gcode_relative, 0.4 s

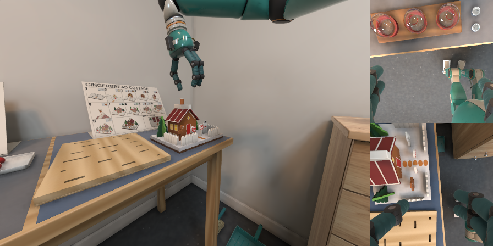R 511 -295 227, -6 -21 -98, -99 -13 9, 61, tips 0 -39 146, 12 39 147, -12 39 146. L 355 323 296, 0 0 -100, 0 -100 0, 126, tips 0 75 145, 12 -74 147, -12 -74 147. Base. Head -34 10. Camera 168 -52 171, 81 -55 -18, -56 -83 0

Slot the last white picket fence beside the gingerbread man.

T1 G91 G1 X0.3 Y0.2 Z26.1 A0.0 B0.0 C0.0 S61.5
